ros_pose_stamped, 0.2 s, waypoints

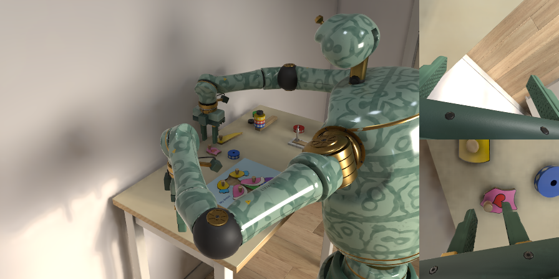R 655 -129 54, -1 -1 -100, -100 3 1, 35. L 442 343 125, 0 1 -100, -47 89 1, 110. Base. Camera -79 1041 826, 46 -74 -49, -85 -52 -3
right_pose: {position: {x: 0.6548, y: -0.1286, z: 0.0544}, orientation: {x: 0.698, y: -0.716, z: 0.003, w: 0.007}}
right_gripper: {position: 0.0348}
left_pose: {position: {x: 0.4419, y: 0.3429, z: 0.1252}, orientation: {x: 0.240, y: -0.971, z: -0.003, w: 0.000}}
left_gripper: {position: 0.1100}
base: {forward: 0.0000, left: 0.0000, turn_left: 0.000}

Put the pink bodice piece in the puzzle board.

right_pose: {position: {x: 0.6566, y: -0.1252, z: 0.0467}, orientation: {x: 0.698, y: -0.716, z: 0.004, w: 0.003}}
left_pose: {position: {x: 0.4418, y: 0.3425, z: 0.1252}, orientation: {x: 0.240, y: -0.971, z: -0.004, w: 0.000}}
base: {forward: 0.0000, left: 0.0001, turn_left: 0.000}
